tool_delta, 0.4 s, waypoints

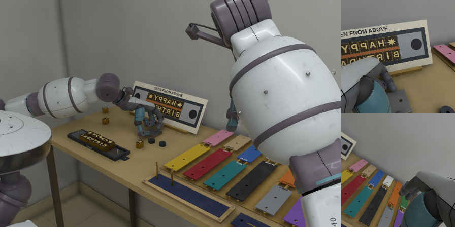R 176 275 670, 0 100 0, 64 0 77, 119, tips 21 -14 152, 30 130 154, 6 130 155. L -62 556 1148, 34 90 -28, -60 -2 -80, 28, tips 24 -25 134, 25 -91 136, 8 -54 86. Base. Camera 562, 0 38 92, 100 -1 0

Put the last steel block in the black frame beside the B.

R500500500 L501500497501499501485t501489497i502511497m500499497 B500500500
